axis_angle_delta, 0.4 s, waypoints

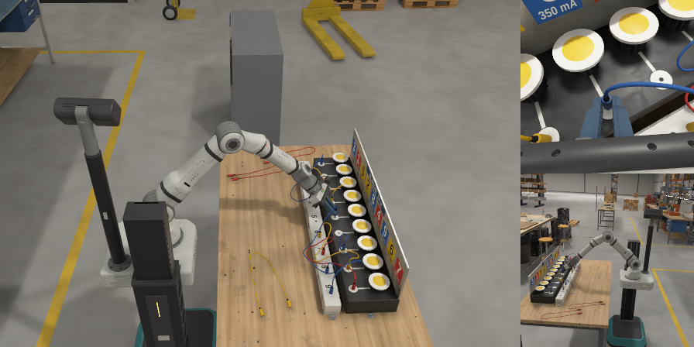R 145 -713 110, -27 -64 -72, -92 39 0, 12. Base. Camera -1344 -327 1480, 79 -4 -62, -4 -100 1

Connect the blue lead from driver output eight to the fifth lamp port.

position: 0.0 0.0 -1.5; gripper: 0.0
